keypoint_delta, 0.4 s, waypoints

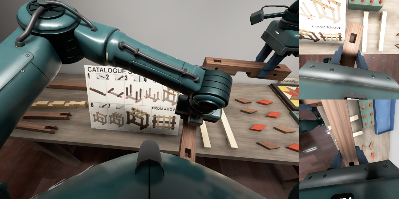R 349 225 334, -1 100 0, 18 0 98, 40. L 140 358 241, 11 94 33, 96 -1 -28, 40. Base. Head 0 48. Camera 1351, 0 74 67, 100 0 0

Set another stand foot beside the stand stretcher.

R500499500502501511498501490 L500499500463501511537501489 B503572482 E500499
